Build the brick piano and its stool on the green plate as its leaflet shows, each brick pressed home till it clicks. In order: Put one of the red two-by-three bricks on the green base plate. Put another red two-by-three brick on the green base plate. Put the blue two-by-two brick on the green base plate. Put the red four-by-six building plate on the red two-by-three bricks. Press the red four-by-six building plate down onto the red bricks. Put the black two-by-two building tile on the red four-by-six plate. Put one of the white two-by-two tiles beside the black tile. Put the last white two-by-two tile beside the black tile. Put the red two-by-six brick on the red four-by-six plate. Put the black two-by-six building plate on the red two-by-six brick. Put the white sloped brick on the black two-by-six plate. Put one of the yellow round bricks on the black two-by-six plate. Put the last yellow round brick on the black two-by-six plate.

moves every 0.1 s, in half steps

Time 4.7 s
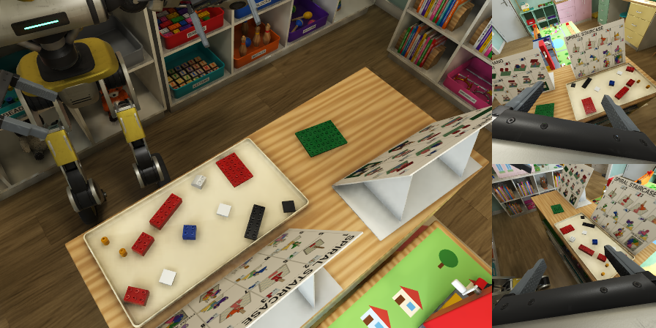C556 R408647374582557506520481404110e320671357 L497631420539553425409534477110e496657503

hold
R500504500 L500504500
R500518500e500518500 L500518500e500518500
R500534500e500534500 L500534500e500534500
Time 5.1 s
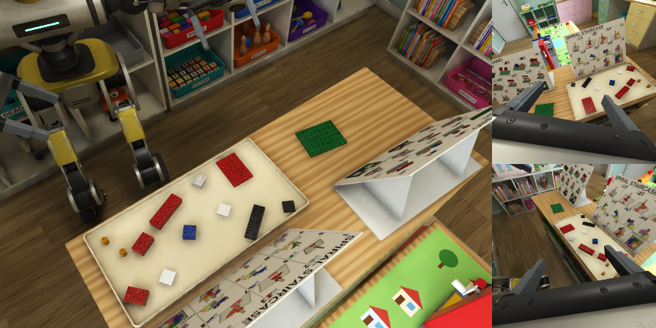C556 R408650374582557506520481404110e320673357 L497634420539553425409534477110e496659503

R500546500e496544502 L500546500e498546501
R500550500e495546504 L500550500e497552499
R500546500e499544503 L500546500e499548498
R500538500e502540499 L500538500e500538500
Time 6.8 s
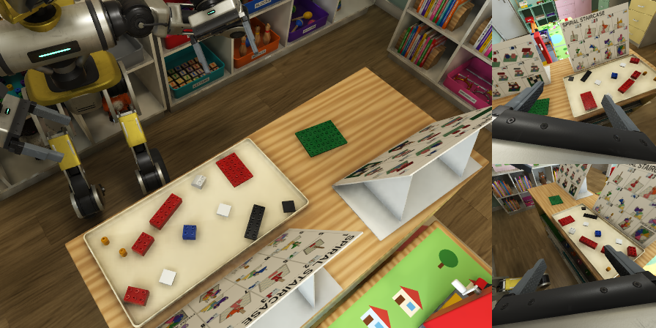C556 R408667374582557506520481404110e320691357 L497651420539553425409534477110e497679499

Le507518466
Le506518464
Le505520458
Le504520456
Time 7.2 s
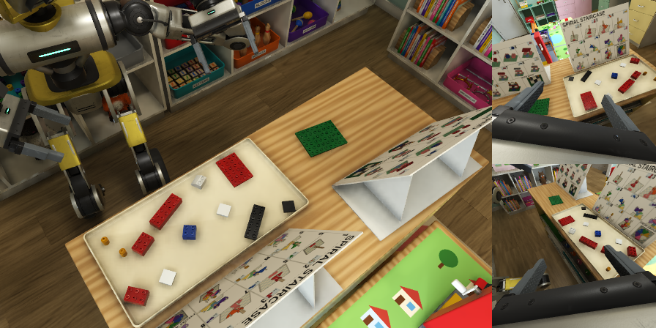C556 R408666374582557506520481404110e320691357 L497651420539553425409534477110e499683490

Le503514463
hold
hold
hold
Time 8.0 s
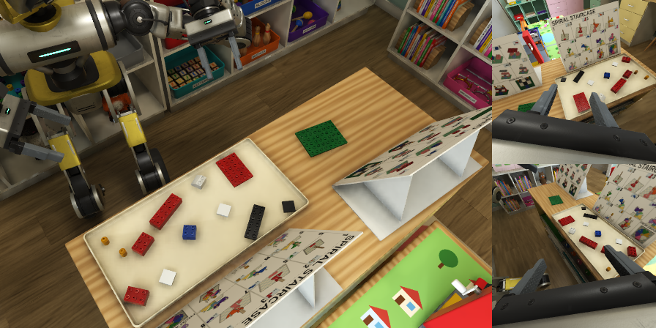C556 R408667374582557506520481404110e320691357 L492654412531556423406531485047e499682490

L458532431501516508500e507462515
L454536422501516508500e511464491
L452536423501516508500e512480464
L453536425501516508500e510508434
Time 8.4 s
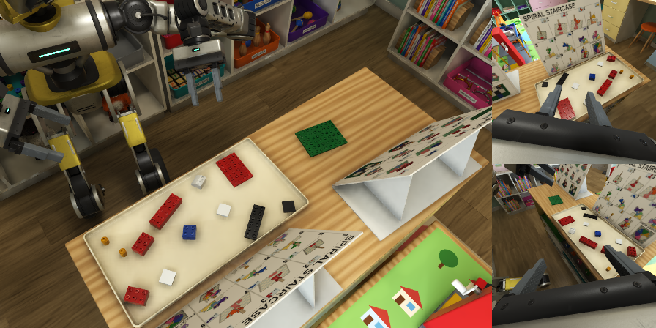C556 R408666374582557506520481404110e320691357 L482662396518559421403525496046e501675489

L451536421501516508500
L450538419503516507500
L451540421503516507500
L451542421503516507500
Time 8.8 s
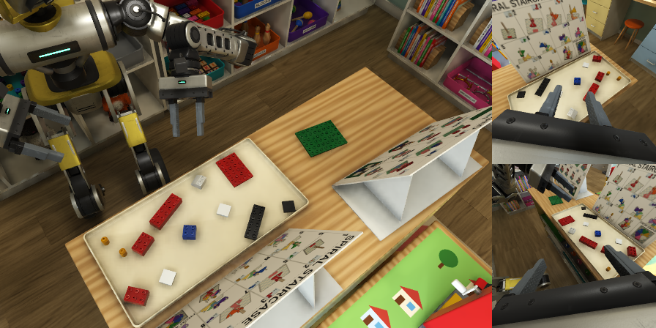C556 R408667374582557506520481404110e320691357 L472671379505562422402519508046e501682470

L451542421503516507500
L452544423503516507500
L453546425503516507500
L453548425503516507500
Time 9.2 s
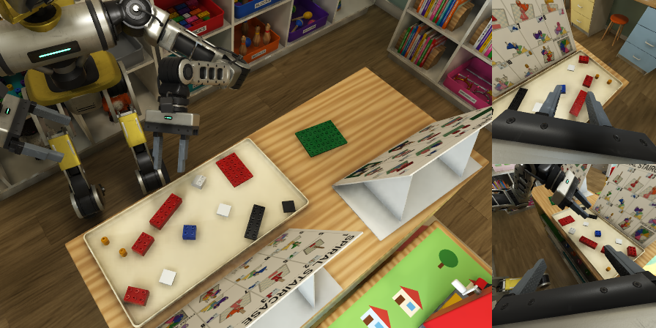C556 R408667374582557506520481404110e320691357 L462682362492565424403513521046e496689455

L453550425505516506500
L454552427505514506500
L457554429505514506500
L459556433505516506500
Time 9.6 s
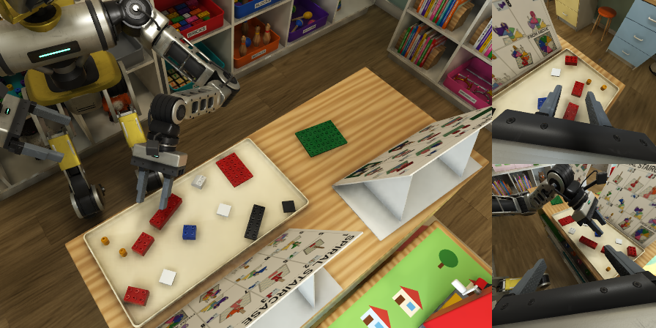C556 R408667374582557506520481404110e320691357 L452694346480567429405506532046e489694443

L462560440505516506500
L466564449504514505500
L475562463504512505500
L484556479504512505500
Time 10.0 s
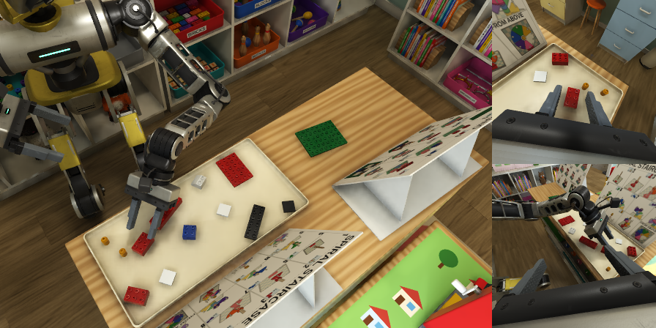C556 R408667374582557506520481404110e320691357 L446707336470569434409501542046e483697436

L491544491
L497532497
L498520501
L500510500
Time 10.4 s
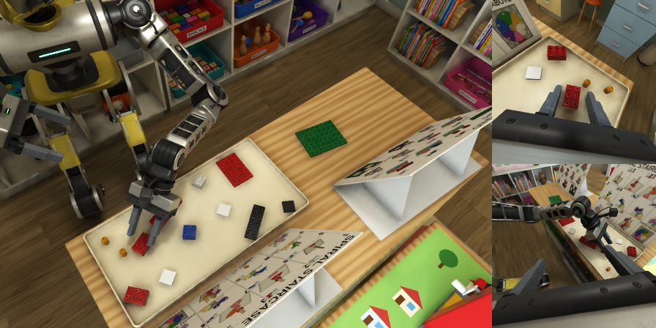C556 R408667374582557506520481404110e320691357 L445714336469569435410500543046e481700437

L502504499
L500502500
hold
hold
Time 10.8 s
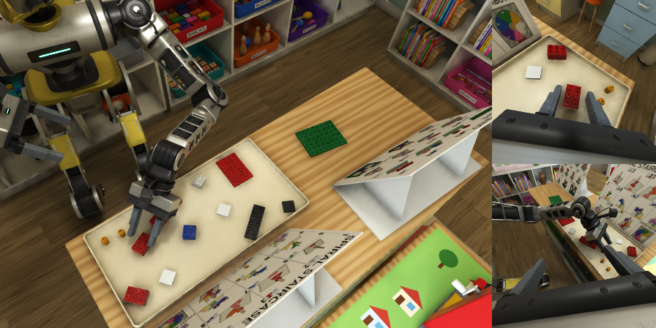C556 R408667374582557506520481404110e320691357 L445714336469569435410500543046e481700437

hold
hold
L498512495500502500500
L496524491
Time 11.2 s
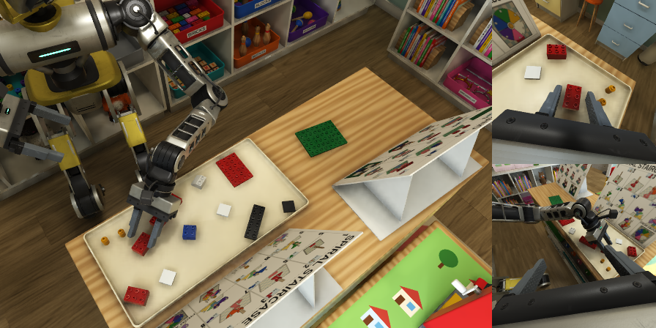C556 R408667374582557506520481404110e320691357 L445716335468569435410500544046e481701437

L498528495
L499522498
L500512500
L500504500
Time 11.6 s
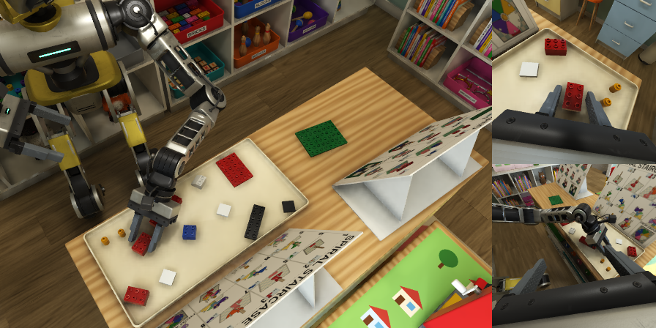C556 R408667374582557506520481404110e320691357 L445720334468569435410500544046e480702437

hold
L500500500498500501490
hold
L500500500500500500500
hold
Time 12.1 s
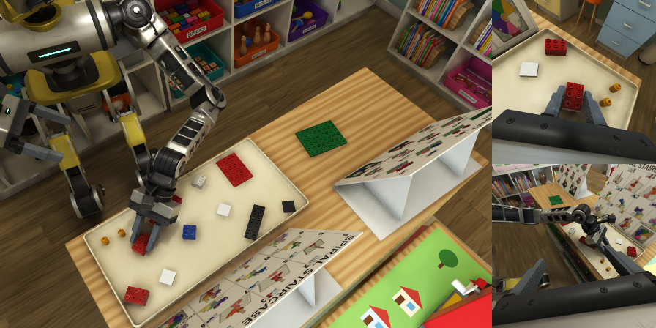C556 R408667374582557506520481404110e320691357 L445720334468569435410500544036e480702437

L500500500500500500464
hold
hold
hold
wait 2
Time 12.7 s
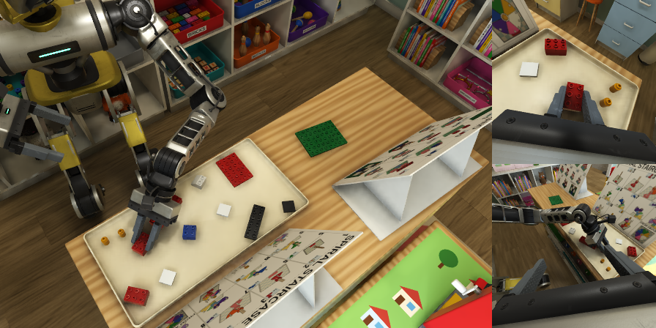C556 R408667374582557506520481404110e320691357 L445720334468569435410500544030e480702437

L500488500
L500478500
L500470500
L503466503
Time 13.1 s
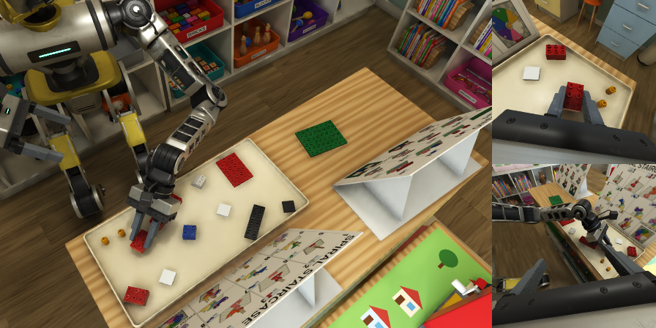C556 R408667374582557506520481404110e320691357 L445715334468569435410500544030e480701436

L519466513500494500500
L538468527500488500500
L561476543500486500500e529498544
L576480556500484500500
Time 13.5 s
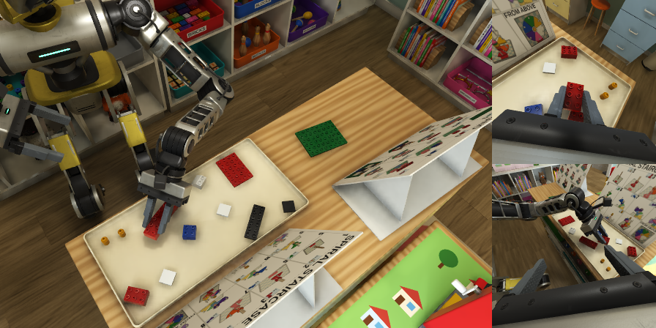C556 R408667374582557506520481404110e320691357 L455708342474569432407500536030e485699442

L583486561500482500500
L584488561500480500500
L584490561502480499500
L585492562502482499500
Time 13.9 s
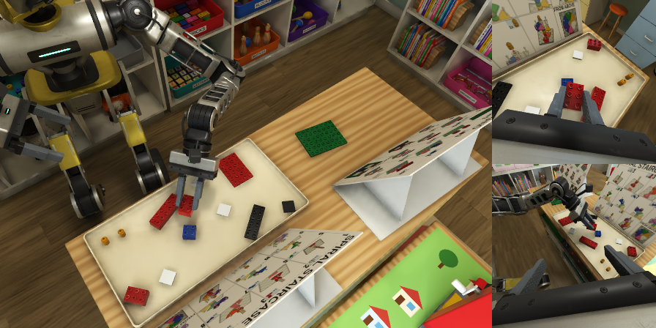C556 R408667374582557506520481404110e320691357 L474706356485569429402501521030e493697458

L585494562500482500500
L585496562500482500500
L585496562500480500500
L585496562500480500500
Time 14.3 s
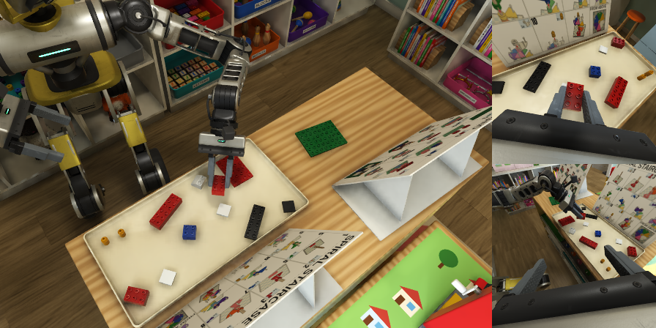C556 R408667374582557506520481404110e320691357 L490705368494569428400500509030e498691476

L586498564500482500500
L586500564500482500500
L586500564500480500500e501448570
L583500563502482499500e499440562
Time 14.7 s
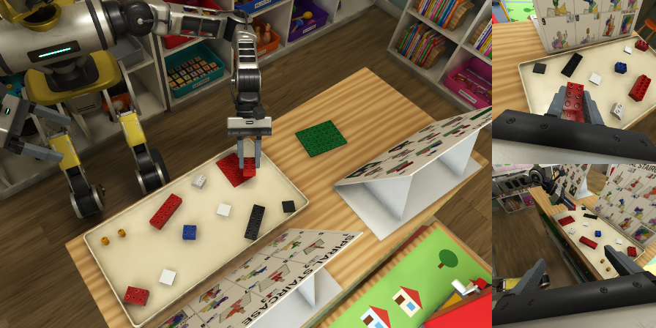C556 R408666374582557506520481404110e320691357 L512704384506568427400500492030e499680493

L574502557502484499500e501420555
L563502546500486500500e503378540
L559502543500488500500e498354521
L572502553500484500500
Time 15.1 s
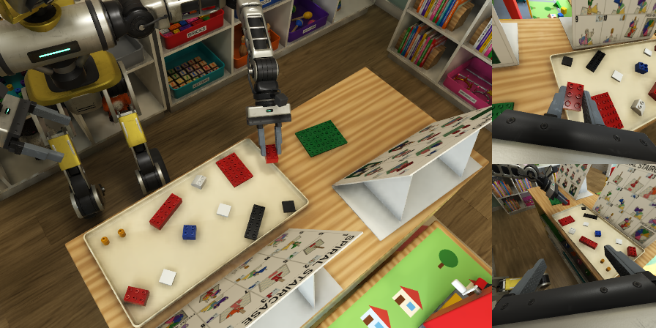C556 R408666374582557506520481404110e320691357 L524705394512569429401500484030e499655502

L585502562500480500500
L587504566500480500500
L584506565500480500500
L583510561502480499500
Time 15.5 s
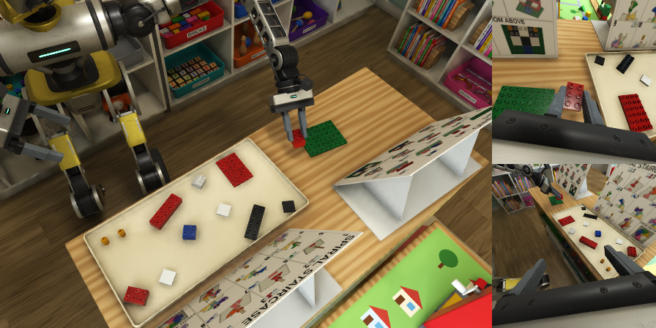C556 R408667374582557506520481404110e320691357 L543706408523569431405500469030e496644505

L577514558502482499500
L561520547500484500500
L544524535500486500500
L522526519
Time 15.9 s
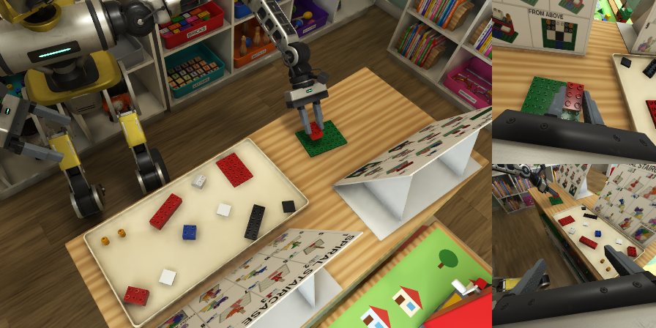C556 R408667374582557506520481404110e320691357 L558710419532569435410500457030e496646506

L506526504
L500518500
L500510500
hold
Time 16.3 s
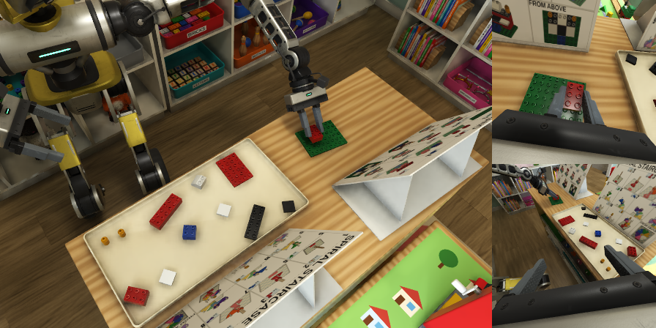C556 R408667374582557506520481404110e320691357 L558714419532569435410500457030e496648506

hold
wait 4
L505506487498498501500
L511510475
L514514474
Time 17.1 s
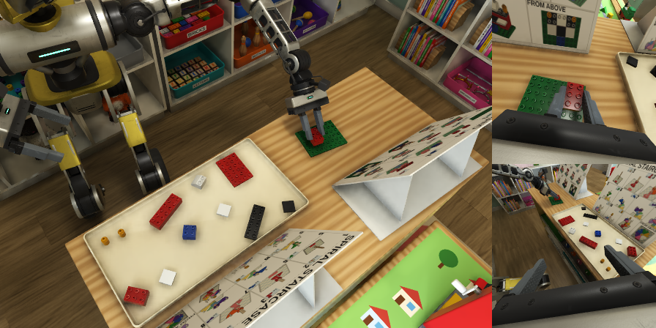C556 R408667374582557506520481404110e320691357 L559715416532569435410500456030e498652504

L512514479
L506514489
L502512495
L502508499
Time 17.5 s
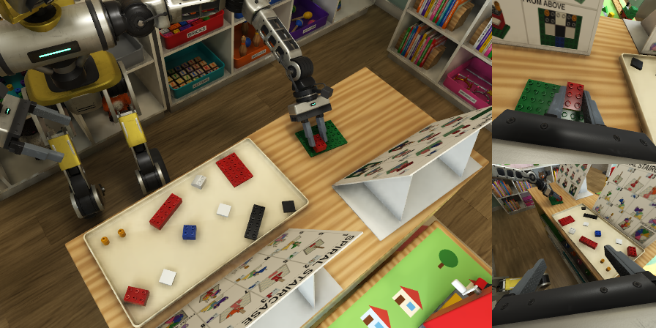C556 R408667374582557506520481404110e320691357 L561718413532569435410500456030e499659502

L500506500
L501506502
L501506502
L498504501
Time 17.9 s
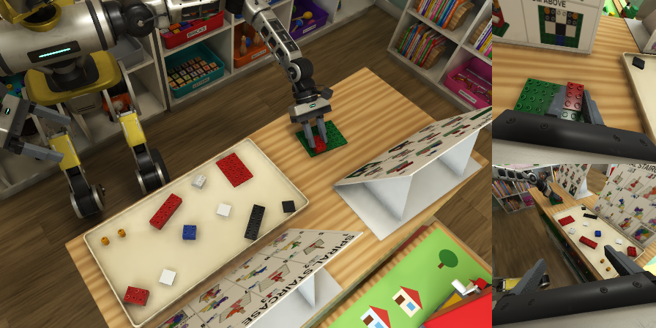C556 R408667374582557506520481404110e320691357 L561719414532568434410500456030e499659502

L496504502
L497504499
hold
L499510498
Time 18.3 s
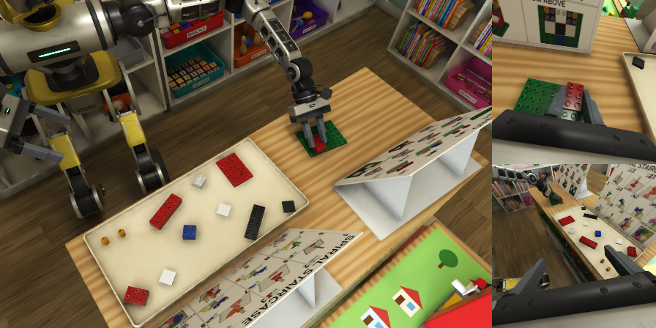C556 R408667374582557506520481404110e320691357 L561719414532568435410500456030e499659502

L500516500501500502500
L500520500
L500524500503500503500
L500526500
